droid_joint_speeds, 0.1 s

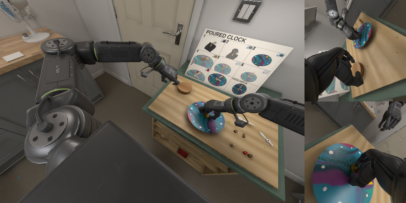R joints 97 33 -114 100 115 -38 -38, 477 -28 41, 1 -2 -100, 2 100 -2, 11, tips 14 22 90, 15 55 91, 5 36 59, -9 34 53, -18 33 48. L joints 97 69 -101 115 104 -43 -47, 492 204 121, 33 0 -95, -17 98 -6, 18, tips 14 -18 90, 14 -61 91, 5 -37 62, -8 -34 55, -18 -33 50. Torso joints 680. Base. Camera 113 45 501, 48 35 -80, 59 -81 0

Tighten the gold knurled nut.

[0.73, -0.36, -0.92, 0.41, -1.70, 0.76, 3.04, 1.00, 0.000, 0.000, 0.000, 0.000, 0.000, 0.000, 0.000, 0.000, 0.000, 0.000, 0.000, 0.000, 0.000, 0.000, 0.000, 0.00, 0.00, 0.00, -0.01, 0.01, 0.00, 0.00, 0.78, 0.000, 0.000, 0.000, 0.000, 0.000, 0.000, 0.000, 0.000, 0.000, 0.000, 0.000, 0.000, 0.000, 0.000, 0.000, -0.002, 0.000, 0.000, 0.00]
